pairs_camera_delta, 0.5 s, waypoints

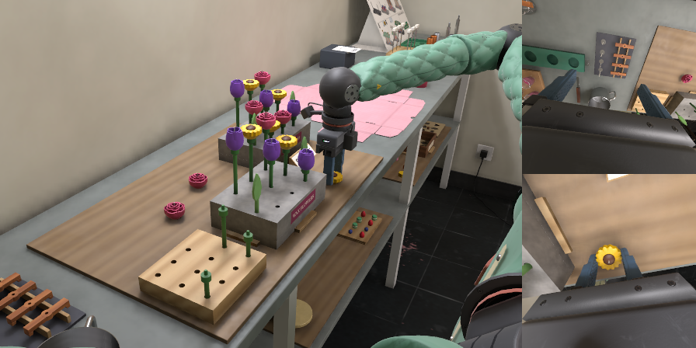R 167 2 1136, 0 89 46, 52 -40 76, 41. L -426 -10 619, 0 88 47, 58 -38 72, 110. Camera 565, 0 -88 -47

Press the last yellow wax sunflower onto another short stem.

R: position x=-1 y=-57 z=-33 rotation rx=+0.0 ry=+0.0 rz=+0.1 grip=-7 | L: position x=+0 y=+0 z=+0 rotation rx=+0.0 ry=+0.0 rz=-0.1
